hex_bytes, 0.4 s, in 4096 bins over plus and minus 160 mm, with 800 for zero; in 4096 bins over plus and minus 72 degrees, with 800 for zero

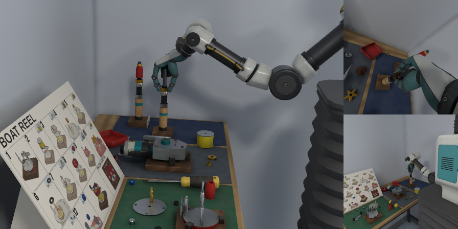R -9 359 1405, 0 100 -1, -90 0 43, 20, tips 14 30 124, 25 64 125, 7 65 125, -9 40 60, -20 39 55. Base. Camera 1334, 1 31 95, 100 -4 0

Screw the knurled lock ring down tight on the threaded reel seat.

8028018017FB801D0BF1B80C80B8018008008008008008007F580A7E47F68077E4800800800
